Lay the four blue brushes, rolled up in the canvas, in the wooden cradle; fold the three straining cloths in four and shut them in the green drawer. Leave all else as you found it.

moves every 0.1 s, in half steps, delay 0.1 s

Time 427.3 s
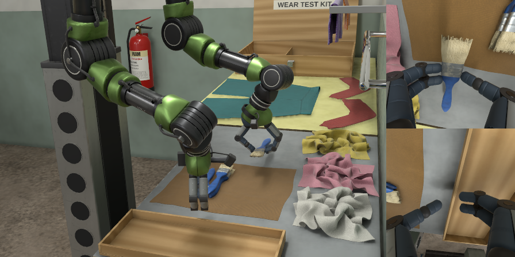C520 R498635498500600500494500400028t500477629i512522631m488522631e435552534 L543638576511599497406511531029t500525629i512478630m488480630e489553623

L415500449
L415500449496500495500
L416498449496498495500
L416498449496498495500
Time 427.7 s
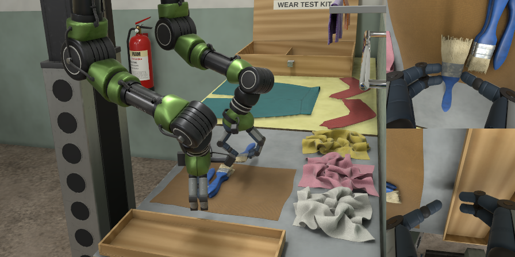C520 R498635498500600500494500400028t500477629i512522631m488522631e435552534 L530637568515599496406515531029t500525629i512478630m488480630e484553626

L415500449496498495500
L416500447496498495500
L416500447496498495500
L421504443
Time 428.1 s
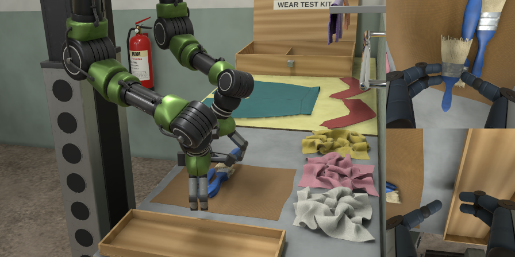C520 R498635498500600500494500400028t500477629i512522631m488522631e435552534 L517637559518598494406519529029t500525629i512478630m488480630e483553629

L425508442
L436518444
L449528452500498500500
L468534469
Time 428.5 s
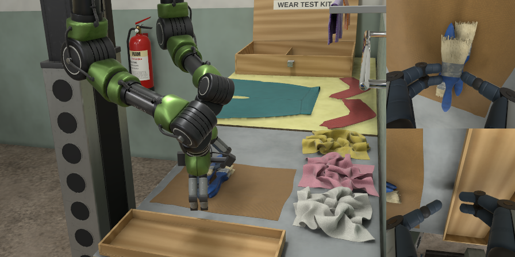C520 R498635498500600500494500400028t500477629i512522631m488522631e435552534 L505639550520598494406521528029t500525629i512478630m488480630e484553626

L484532484
L494522496498500501500
L498512501
L499504503
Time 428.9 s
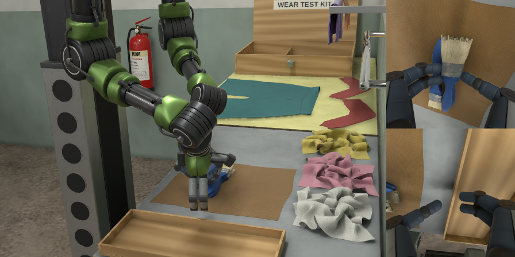C520 R498635498500600500494500400028t500477629i512522631m488522631e435552534 L501644546520598494406521528029t500525629i512478630m488480630e485553621

hold
hold
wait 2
L498502501
L498504501
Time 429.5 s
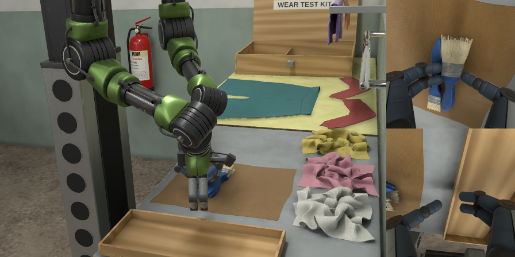C520 R498635498500600500494500400028t500477629i512522631m488522631e435552534 L501644546520598493406521528029t500525629i512478630m488480630e485553621

L498506501
L499506503
L499506503
L499506503
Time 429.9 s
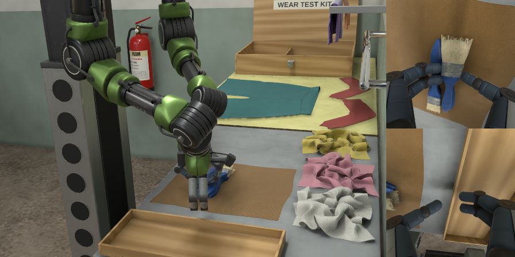C520 R498635498500600500494500400028t500477629i512522631m488522631e435552534 L501645546520598493406521528029t500525629i512478630m488480630e485553621

hold
L498504501
hold
hold
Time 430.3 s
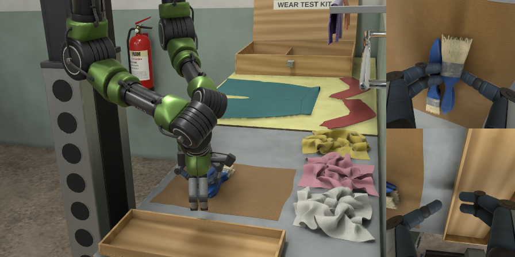C520 R498635498500600500494500400028t500477629i512522631m488522631e435552534 L501646546520598493406521528029t500525629i512478630m488480630e485553621

hold
Lt500498499m500501499
Lt500499500i500501500m500501500
Lt500501500i500499500m500499500
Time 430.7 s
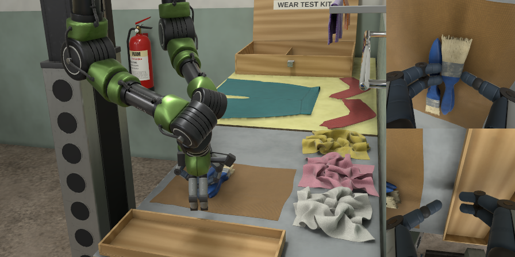C520 R498635498500600500494500400028t500477629i512522631m488522631e435552534 L501646546520598493406521528029t500525629i512478630m488480630e485553621

Lt500502500i500498500m500498500
Lt500503500i500496500m500496500
Lt500504500i500495500m500495500
Lt500502500i500495500m500494500
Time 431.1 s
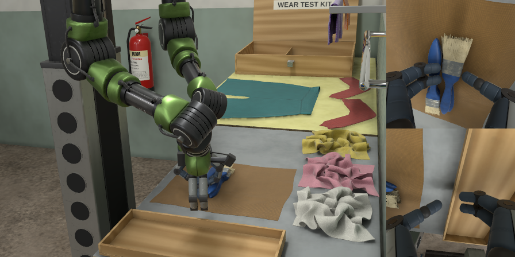C520 R498635498500600500494500400028t500477629i512522631m488522631e435552534 L501646546520598493406521528034t500528629i512475630m488477630e485553621

Li500497500
Lm500497500
hold
hold
R491498510500492500500 L499488503
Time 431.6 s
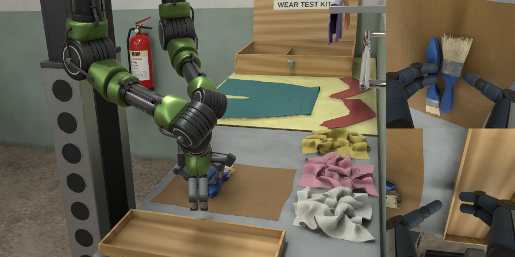C520 R498635498500600500494500400028t500477629i512522631m488522631e435552534 L501646546520598493406521528040t500529629i512472631m488472630e485553621

R481498517500482500500 L498474507
R467498528500470500500 L498458511
R459498535500460500500 L496450520
R453498542500456500500 L497454533501502502500t500501500
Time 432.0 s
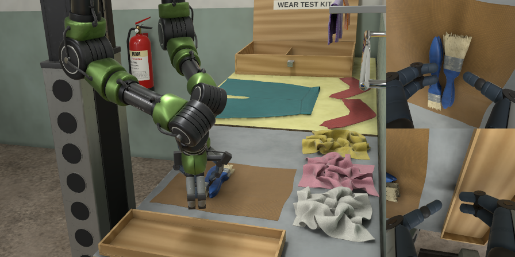C520 R495635500500600500504500400028t500477629i512522631m488522631e434551535 L501642547520598493406521528040t500529629i512471631m488472630e485553623

R451500542500452500500 L496466550502502506500
R449500543500452500500 L497480558503502508500
R450500545500450500500 L497488565503502509500
R454500546500452500500 L496494567503504509500
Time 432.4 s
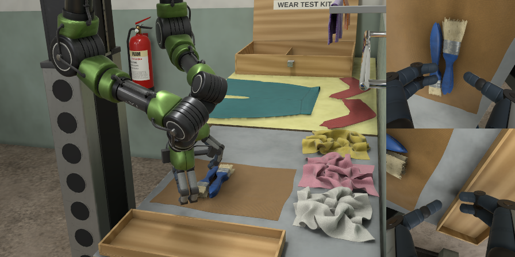C520 R488635507501600500529500404028t500477629i512522631m488522631e428550538 L500637554517598494406518529041t500530629i512471631m488472630e483553630

R457500547501452502500 L496494567505504509500
R465502546501452502500 L496496569505504509500
R472502548500452500500 L496496567505502509500
R479504550500450500500 L496496567503502509500
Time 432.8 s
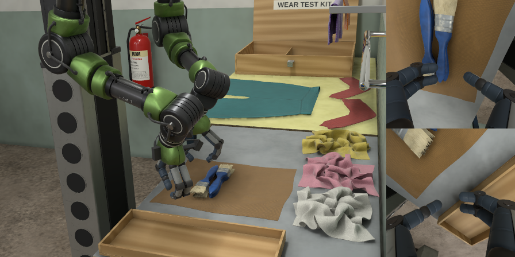C520 R481635514500600500554500416028t500477629i512522631m488522631e421548538 L500636565512599496406512531041t500530629i512471631m488472630e480553637

R482504553500450500500 L496496567503502508500
R487506553500452500500 L494496568503502508500
R487506553500452500500 L494498568505502507500
R487506553500452500500 L491502567505502509500
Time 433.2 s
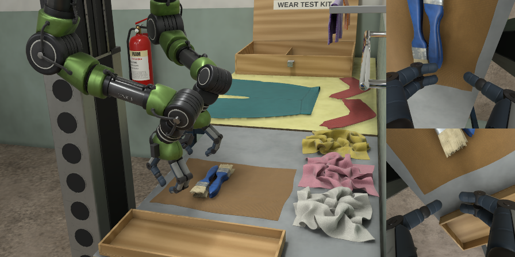C520 R479636522500600500574500433028t500477629i512522631m488522631e416547533 L499636575507600497406507532041t500530629i512471631m488472630e476551643

R486506551500452500500 L491506565505502509500
R487504549500454500500 L489508561503500508500
R490504544502460499500 L489508555502500506500
R491504535502468499500 L490506544501500504500
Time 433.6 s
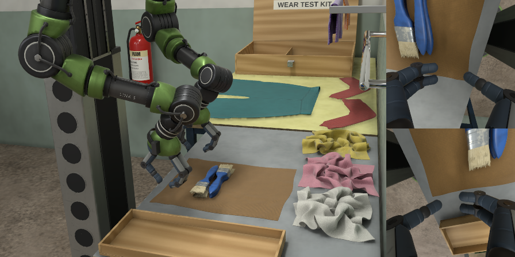C520 R477637530500600499589499455028t500477629i512522631m488522631e413547524 L497636586502600499406502533041t500530629i512471631m488472630e471550648

R494502525503476501500 L492506532501500504500
R495502517 L496504520
R499500509500492500500
L499500504
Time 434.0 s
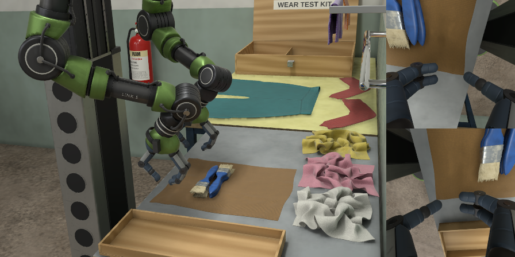C520 R476637534500600500594500467028t500477629i512522631m488522631e414547519 L496637591500600499406500533041t500530629i512471631m488472630e468549650

hold
R500500500500500500500
hold
Lt500502502i500498502m500498502
Lt500512511i500488510m500488510
Lt500528517i500472516m500472516
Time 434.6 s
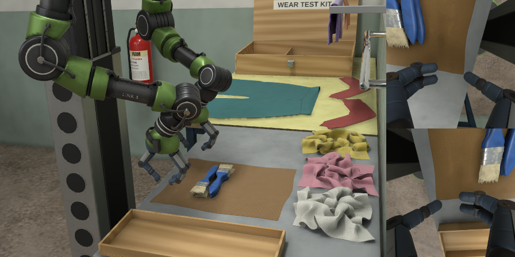C520 R476637534500600500595500467028t500477629i512522631m488522631e414547518 L496637591500600500406500533044t500532631i512470632m488470632e467549650

Lt500537513i500467513m500466513
Lt500530505i500473506m500472506
hold
Lt500507499i500490499m500491499
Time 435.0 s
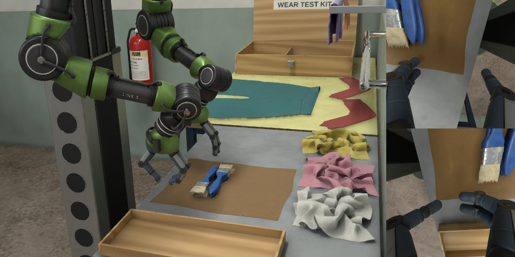C520 R476637534500600500594500467028t500477629i512522631m488522631e414547518 L496637591500600500406500533120t500571646i512433647m488433647e467549650

hold
Lm500497500
Rt500498503i500502502m500502502 Li500499500
Rt500486512i500513511m500513511
Rt500468517i500532517m500531517
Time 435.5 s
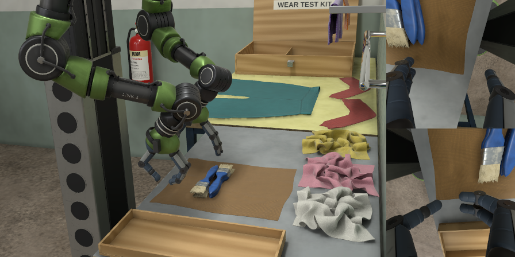C520 R476637534500600500594500467029t500476630i512522631m488523631e414547518 L496637591500600500406500533126t500575645i512426646m488426647e467549650

Rt500457512i500539513m500539513
Rt500464504i500533505m500533505
hold
Rt500491499i500512498m500512498
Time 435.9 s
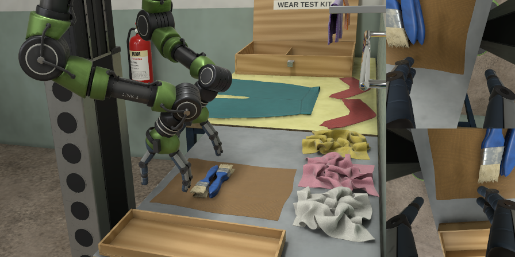C520 R476637534500600500594500467111t500434647i512562648m488562648e414547518 L496637591500600500406500533126t500575645i512426646m488426647e467549650

hold
hold
R498500501t500509500i500491500m500491500 Lt500491500i500509500m500508500
R498502501t500512500i500488500m500488500 L498502501t500487500i500512500m500512500
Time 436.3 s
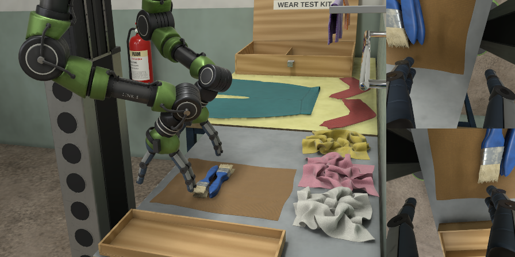C520 R476637534500600500594500467126t500425646i512573646m488573647e414547518 L496637591500600500406500533126t500575645i512426646m488426647e467549650

Rt500511500i500488500m500489500 L498504501t500488500i500511500m500511500
R496504501t500510499i500489499m500490499 L496506501t500489500i500511500m500510499
R496506501t500511500i500489500m500489500 L496506501t500488500i500511500m500510500
R496506501t500511500i500488500m500489500 L497506503t500488500i500511500m500511500
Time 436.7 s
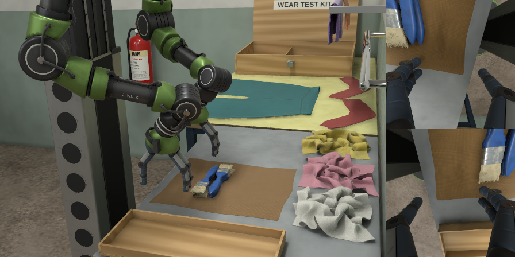C520 R475638534500600500594500467103t500439646i512558647m488559647e414547518 L496638591500600500406500533103t500560646i512440647m488440647e467549650

R496506501t500511500i500488500m500488500 L499506503502500499500t500489500i500511500m500511500
R498506501t500511500i500488500m500488500 L499506503t500489500i500511500m500511500
R498506501t500511500i500488500m500488500 L498506501t500488500i500512500m500511500
R498506501t500511500i500488500m500488500 L498506501t500488500i500512500m500511500
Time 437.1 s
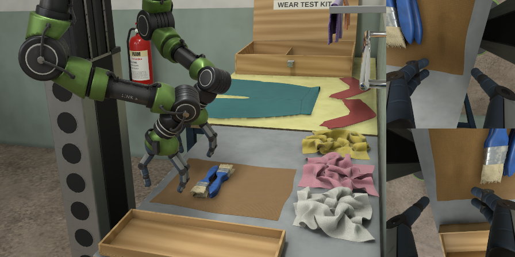C520 R475639535500600500594500467074t500453646i512544647m488545647e414547518 L496639591500600500406500533075t500546646i512454647m488453647e468549650

R498506501t500512500i500488500m500488500 L498506501t500488500i500512500m500512500
R498506501t500512500i500488500m500488500 L498506501t500488500i500512500m500512500
R500506500t500511500i500495500m500495500 L498506501t500495500i500506500m500511500
R501506502t500506500i500496500m500495500 L500506500t500495500i500506500m500506500
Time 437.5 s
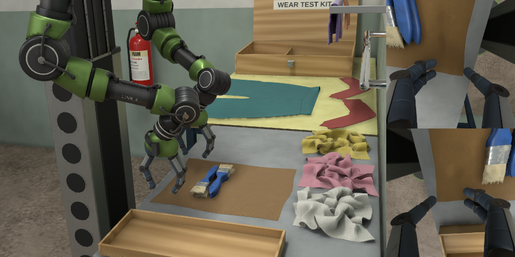C520 R475640535500600500594500467046t500467646i512529647m488531647e414547518 L495640591500600501406500533046t500531646i512468647m488467647e468549650

R501506502t500503499i500498500 L500506500t500498499i500501499m500501499
R500506500t500505498i500494499m500494499 L500508500t500494499i500504499m500503499
R500506500t500501500i500499500m500498500 Lt500499500i500503500m500502500
R500506500 L500506500t500498500i500502500m500503500
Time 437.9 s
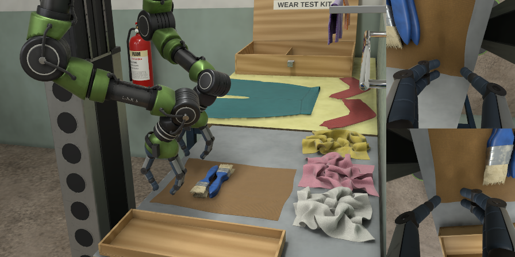C520 R475641535500600500595500467034t500474645i512525646m488525647e415547518 L495641591500600501406500533036t500526645i512473646m488473646e468549650

R500508500 L500506500t500501500m500501500
L500508500t500501500
R500506500
R500506500 L500506500
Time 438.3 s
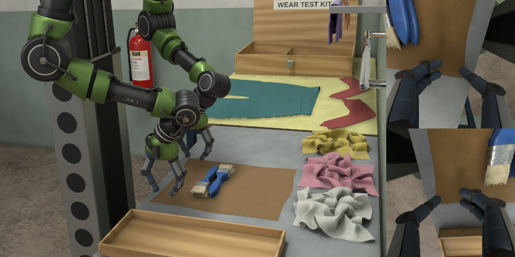C520 R475642535500600500595500467034t500474646i512525647m488525647e415547518 L495642591500600500406500533033t500525645i512475646m488475646e468549650

R498508501 L500506500
R498508501 L500508500
R498506501
R500506500 L500506500
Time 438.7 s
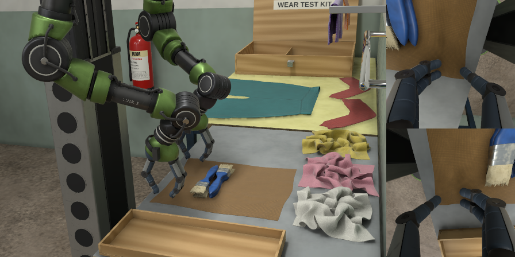C520 R475643535500600500594500467034t500474646i512525647m488525647e416547518 L496643591500600501406500533033t500526645i512475646m488475646e469549649

R500506500 L498506501
R500506500 L498508501
R500506500 L498508501
R500506500 L500506500
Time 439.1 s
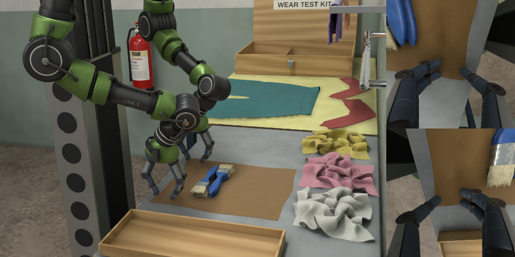C520 R475644535500600500594500467034t500474646i512525647m488525647e416548518 L495644591500600501406500533033t500526645i512475646m488475646e469549649

R498506501 L500506500
R498506501
L500504500
hold
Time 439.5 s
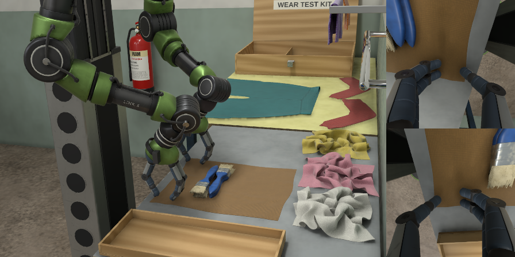C520 R475645535500600500594500467034t500474646i512525647m488525647e417548518 L496645591500600501406500533033t500526645i512475646m488475646e469550648

R500502500
L499502503
hold
hold
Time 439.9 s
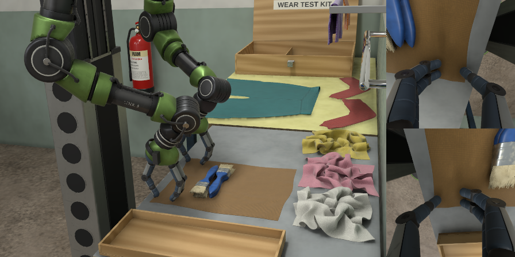C520 R475646535500600500594500467034t500474646i512525647m488525647e417548518 L496646591500600500406500533033t500526645i512475646m488475646e469550648

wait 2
R500502500 L500502500
R500506500 L500506500
R500508500 L500508500
R500508500 L500510500
hold
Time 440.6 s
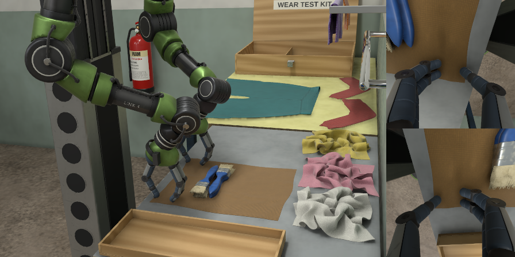C520 R475646535500600500594500467034t500474646i512525647m488525647e417548518 L495646592500600501406500533033t500526645i512475646m488475646e469550648

Rm500501500 L500506500
R500504500 L500504500i500500501
Lt500501501
Lm500500501
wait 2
Lt500501501
Lm500499500
hold
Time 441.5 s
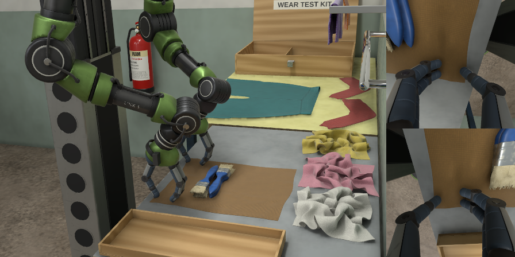C520 R475646535500600500594500467034t500474645i512525646m488525646e417548519 L495646592500600501406500533033t500526646i512475647m488475647e469550648

Rt500505500i500495500m500496500 L500504500t500495500i500505500m500505500
R502504499 L504504499
R504504499t500505500m500495500 L506504498t500495500i500505500m500505500
R506504498t500505500i500495500m500496500 L508504497t500495500i500505500m500505500
R508504497t500504500m500496500 Lt500495500i500505500m500505500
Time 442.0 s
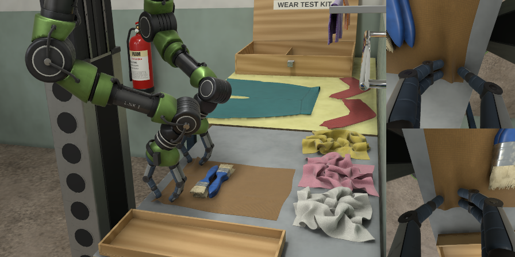C520 R475646535500600500594500467025t500479645i512521646m488521646e418548519 L496646591500600501406500533024t500521645i512480647m488480647e469550648

R508504497t500504500i500495500m500496500 L506504498t500495500i500505500m500505500
R508504497t500504500i500496500m500496500 L506504498t500496500i500505500m500505500
R506502498t500504500i500496500m500496500 L508504497t500496500i500505500m500505500
R506504498t500504500i500496500m500496500 L508504497t500496500i500505500m500505500
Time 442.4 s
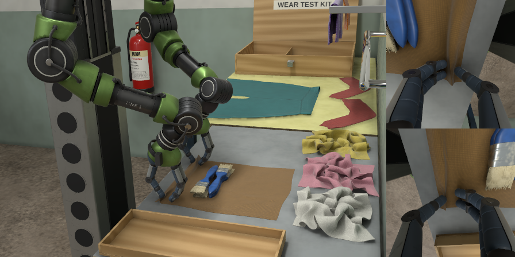C520 R476646534500600500595500467014t500484645i512515646m488516646e418548519 L497646591500600500406500533012t500515645i512485646m488486647e470550647

R505504496t500504500i500496500m500496500 L508504497t500496500i500505500m500505500
R505504496t500503501i500496501m500496501 L506504498t500496500i500505500m500505500
R505504496t500503501i500496501m500496501 L506502498i500504500m500505500
R506504498t500503500i500496500m500496500 L506504498t500497501i500504500m500505500
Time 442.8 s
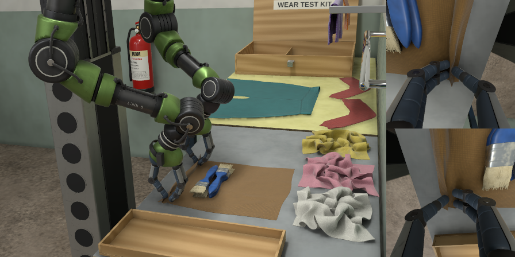C520 R477646534500600500595500467005t500489645i512511646m488511646e419549519 L498646590500600500406500533001t500510645i512491646m488492646e470550646

R506504498t500504500i500495500m500495500 L506504498t500497501i500504500m500505500
Rt500504500i500495500m500495500 L506504498t500496500i500505500m500505500
R501504497t500504500i500495500m500495500 Lt500501500i500505500m500505500
Rt500502500i500495500m500495500 Li500506500
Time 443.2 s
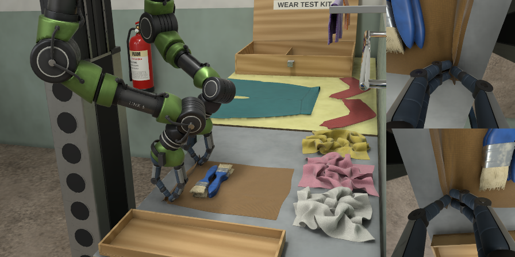C520 R478646534500600500594500467000t500492645i512506647m488506647e420549520 L499646590500600501406500533000t500508646i512494647m488496647e470550645

Rt500499500i500494500m500494500 Lt500494498i500504498m500504498
Rt500506498i500495498m500495498 L501504502t500485494i500509495m500509495
Rt500515493i500489494m500489494 Lt500478488i500515491m500515491
R497504499t500523488i500484491m500484491 Lt500477487i500517491m500517490
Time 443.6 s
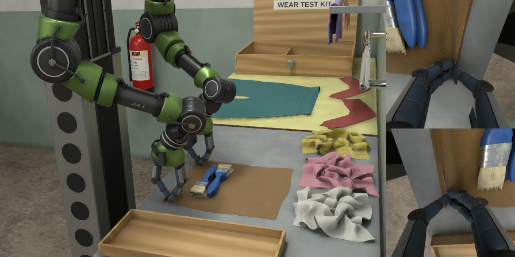C520 R479646534500600500594500467000t500491646i512504647m488504647e420549520 L499646590500600500406500533000t500508646i512496647m488497647e470550645

Rt500524486i500482490m500482490
Rt500523487
hold
Ri500483491
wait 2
R499498498 L501498502
R503494497 L503492501
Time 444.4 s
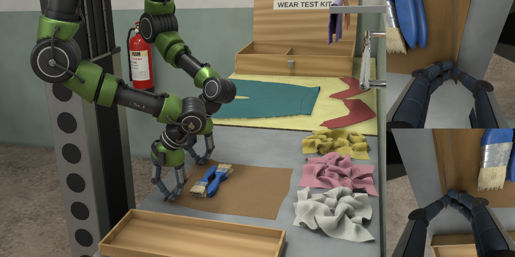C520 R478646534500600500594500467000t500493645i512503647m488504647e420549520 L499646590500600500406500533000t500508645i512496646m488497647e470550645

R507486495 L506486500
R509480495 L510480499
R513476494 L514478497
R514478493 L516476497
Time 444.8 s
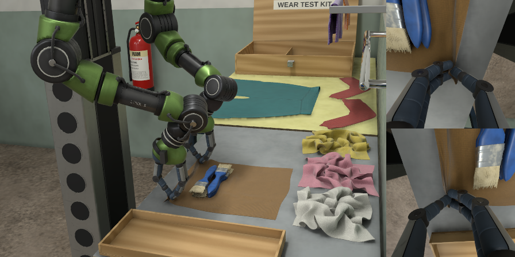C520 R480644533500600500594500467000t500493645i512503647m488504647e420549520 L500644590500600500406500533000t500508645i512496646m488497647e470550645

R518478492 L518478496
R520480491 L520480495
R520482491 L520482495
R519484493 L520484495
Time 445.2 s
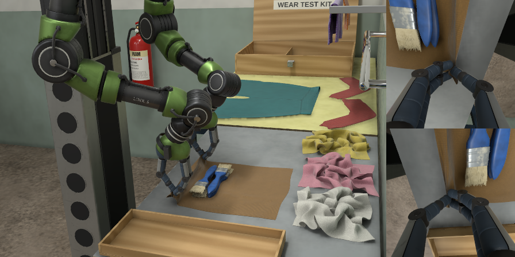C520 R483641532500600500595500467000t500493645i512503647m488504647e421549521 L503641589500600500406500533000t500508645i512496646m488497647e470551644

R514488493 L516488497
R511492494 L511490496
hold
hold
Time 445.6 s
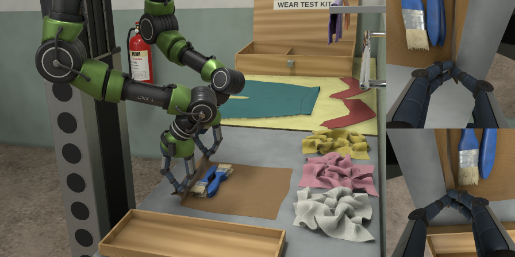C520 R485639531500600500594500467000t500493645i512503647m488504647e422550522 L505639588500600500406500533000t500508645i512496646m488497647e470551643

hold
L501500502
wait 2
R501496497 L504498501
R507494495 L508494499
R513490494 L513492495
